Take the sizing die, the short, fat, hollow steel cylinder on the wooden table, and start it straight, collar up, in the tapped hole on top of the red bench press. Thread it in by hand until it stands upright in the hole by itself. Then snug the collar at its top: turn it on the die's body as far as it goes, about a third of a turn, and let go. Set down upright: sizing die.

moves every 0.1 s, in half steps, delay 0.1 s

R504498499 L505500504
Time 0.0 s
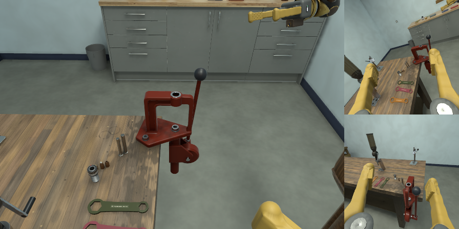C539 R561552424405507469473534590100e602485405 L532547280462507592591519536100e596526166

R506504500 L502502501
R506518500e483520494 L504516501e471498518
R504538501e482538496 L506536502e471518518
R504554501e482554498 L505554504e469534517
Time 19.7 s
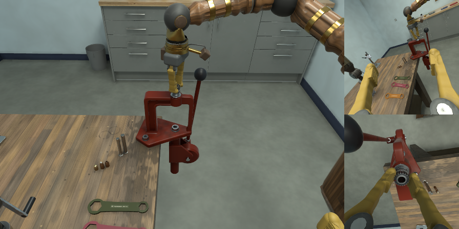C539 R503606412500600500460500409025e582539424 L532564280462507592591519536100e596543167

R506500500500602500500e462488470
R506500500502626501500
R506500500500634500500
R508500501500636500500
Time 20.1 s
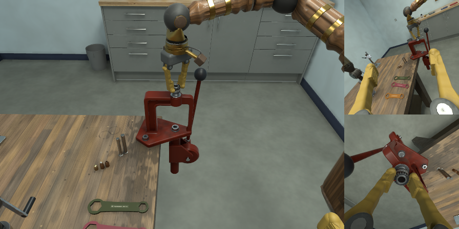C539 R503606412500600500416500445025e582537423 L532564280462507592591519536100e596543167

R508500501500636500500
R508500501500636500500
R508500501500636500500
R508500501500638500500
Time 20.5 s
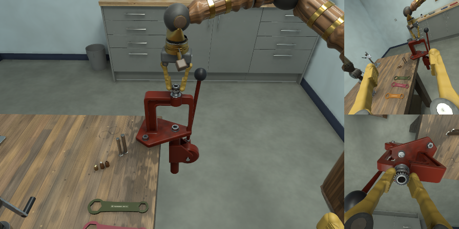C539 R503606412500600500402500521025e582534422 L532564280462507592591519536100e596543166

R508500501500638500500e459484461
R508500501500638500500
R508500501501636498500
R508500501501636498500
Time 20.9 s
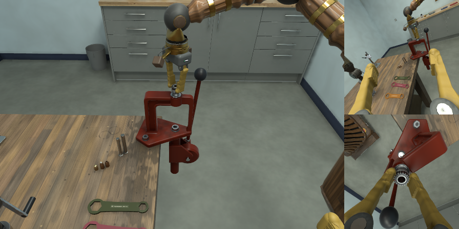C539 R503606412499600500448500585025e581530419 L532564280462507592591519536100e596543166

R508500501500638500500
R508500501500638500500
R508500501500638500500
R508500501500636500500e452490454
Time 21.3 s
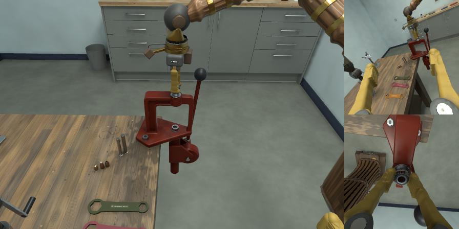C539 R503606412500600500525500597025e580526416 L532564280462507592591519536100e596543166

R508500501500636500500
R506500500501636498500
R507500498501638498500
R507500498500638500500e455506464
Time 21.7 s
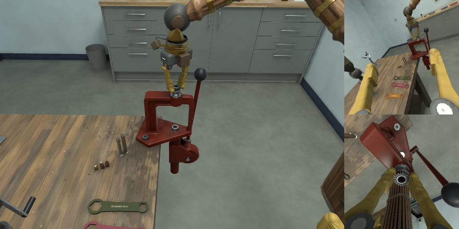C539 R503606413500600500587500550025e579521411 L532564280462507592591519536100e596543166

R507500498500636500500e460514476
R506500500500636500500e462522483
R506500500500636500500e463524485
R506500500500638500500e464526488
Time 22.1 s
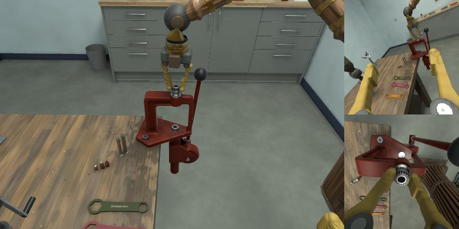C539 R503606413500600500596500472025e578519408 L532564280462507592591519536100e596543166

R506500500500618500500
R506500500500574500500
R506500500500534500500
hold
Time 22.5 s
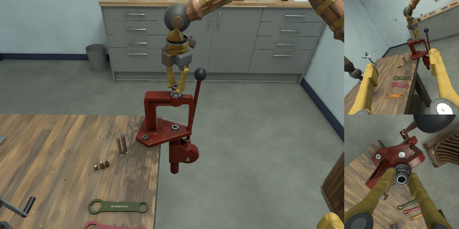C539 R503606413500600500563500422025e577519408 L532564280462507592591519536100e596543166

hold
hold
R506500500500500500511
hold
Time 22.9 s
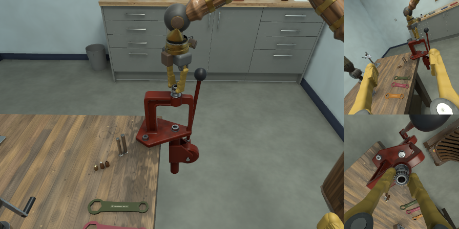C539 R503606413500600500561500421025e577519407 L532564280462507592591519536100e596543167

hold
hold
R504496499500494500500
R506496500500460500500
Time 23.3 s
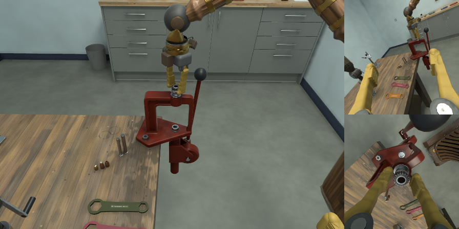C539 R503606412500600500561500421036e577519408 L532564280462507592591519536100e596543167

R506496500500418500500
R506498502502386501500
R506498502502372501500
R506496502502368501500
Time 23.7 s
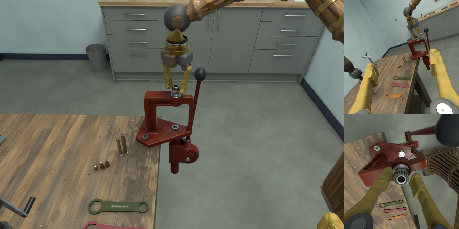C539 R503606412500600500590500457036e578521411 L532564280462507592591519536100e596543166

R506496500500368500500
R506498500500368500500
R508498503500368500500
R506498502500368500500
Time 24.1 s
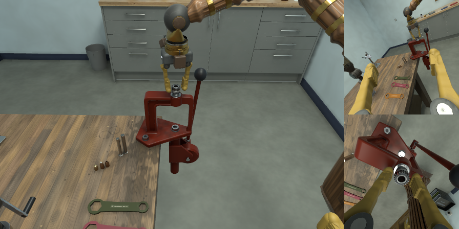C539 R503606412500600500594500533036e580526416 L532564280462507592591519536100e596543167

R506498502500366500500
R506498502502366501500
R508498501502366501500
R508498501500368500500
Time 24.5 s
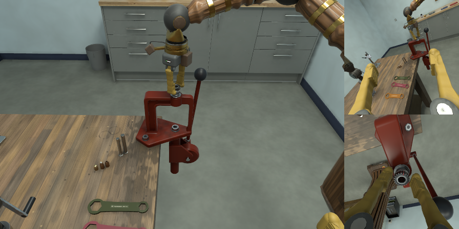C539 R503606412500600500543500590036e581531419 L532564280462507592591519536100e596543167

R506496500500368500500
R506496502500368500500
R506498502500366500500
R508498501501366498500
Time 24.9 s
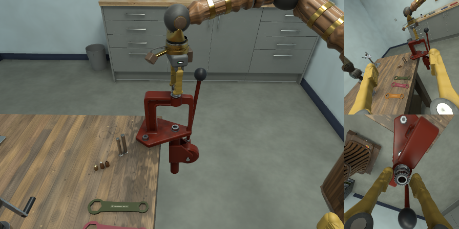C539 R503606412500600500467500595036e582534422 L532564280462507592591519536100e596543167

R506498500500366500500
R506498500500366500500
R506498502500366500500
R506498502500366500500
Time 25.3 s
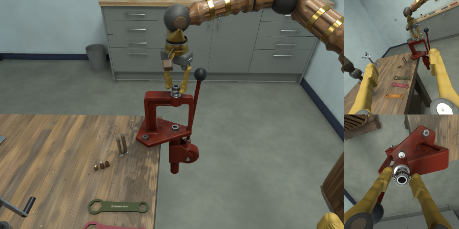C539 R503606412500600500410500543036e582538423 L532564280462507592591519536100e596543167

R506498500500368500500
R506498500500368500500
R506498500500366500500
R508498501502366501500
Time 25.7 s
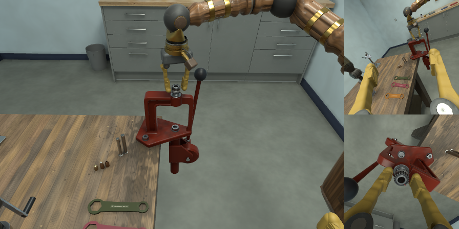C539 R503606412500600500405500467036e582540425 L532564280462507592591519536100e596543167

R506498500502366501500
R506498500500366500500
R506498502501372498500
R506498502500406500500
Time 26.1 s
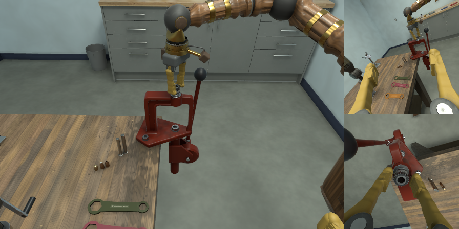C539 R503606412500600500456500410036e582542425 L532564280462507592591519536100e596543167

R506498500500448500500
R506498500
hold
hold
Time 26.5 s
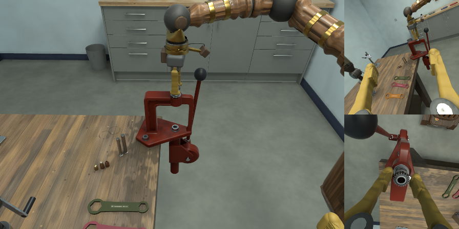C539 R503606412500600500487500401036e582543426 L532564280462507592591519536100e596543167

hold
R506498500500500500464
hold
hold
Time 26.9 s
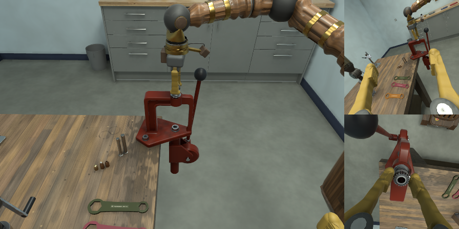C539 R503606412500600500487500401026e582543426 L532564280462507592591519536100e596543166

hold
R506498500500520500500
R506498500500562500500
R506498500502600501500
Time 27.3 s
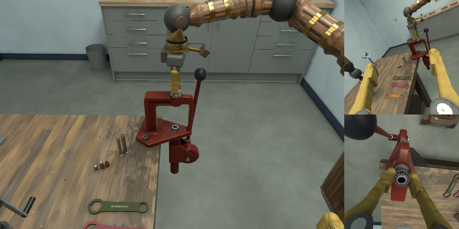C539 R503606412500600499481499402025e582543426 L532564280462507592591519536100e596543166

R506498500503622499500
R506498500501630498500
R506498500500634500500
R506498500500634500500
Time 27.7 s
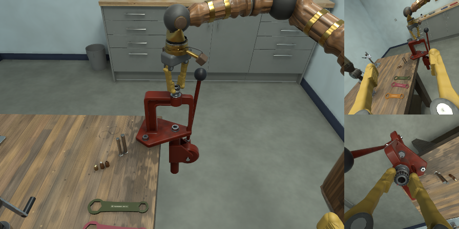C539 R503606412500600500423500437025e582542425 L532564280462507592591519536100e596543166

R506498500500634500500
R506498500500634500500
R508498501500634500500e462482468
R508498501500634500500e460484467
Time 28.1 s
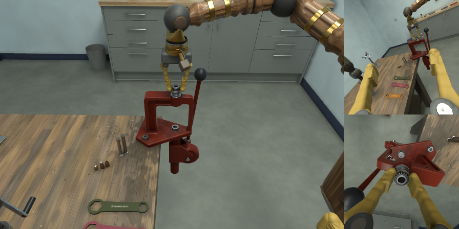C539 R503606412500600500400500510025e582540424 L532564280462507592591519536100e596543166

R508498501501636498500
R508498501501636498500
R508498501501634498500
R508498501500634500500
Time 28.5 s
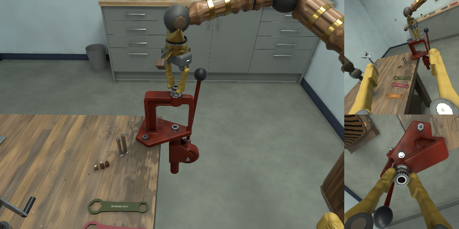C539 R503606412500600500437500578025e582536423 L532564280462507592591519536100e596543166

R508498501500634500500
R508498501500634500500
R508498501500634500500
R508498501500634500500
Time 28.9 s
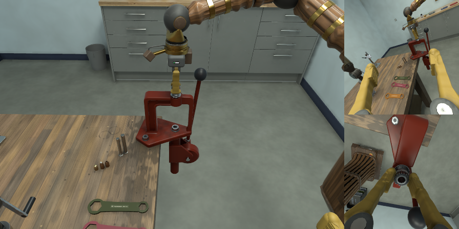C539 R503606412500600500510500600025e581533421 L532564280462507592591519536100e596543166

R508498501500634500500
R508498501500634500500
R509498499500634500500
R509498499500634500500e455486457
